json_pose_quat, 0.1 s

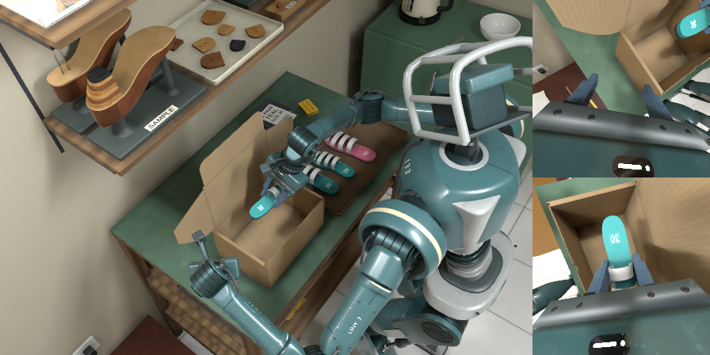R 420 204 190, 27 37 -89, 96 -11 24, 39. L 400 440 189, 43 -44 -79, -71 -71 0, 78. Base. Camera -142 783 1250, 45 -45 -77, -78 -62 -9
{"right": {"position": [0.420, 0.204, 0.190], "rotation": [0.044, -0.708, -0.667, -0.229], "gripper": 0.039}, "left": {"position": [0.400, 0.440, 0.189], "rotation": [0.126, 0.874, -0.361, 0.300], "gripper": 0.078}, "base": [0.000, 0.000, 0.000]}

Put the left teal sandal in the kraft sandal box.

{"right": {"position": [0.430, 0.237, 0.186], "rotation": [0.046, -0.676, -0.698, -0.231], "gripper": 0.036}, "left": {"rotation": [0.127, 0.874, -0.360, 0.300]}}
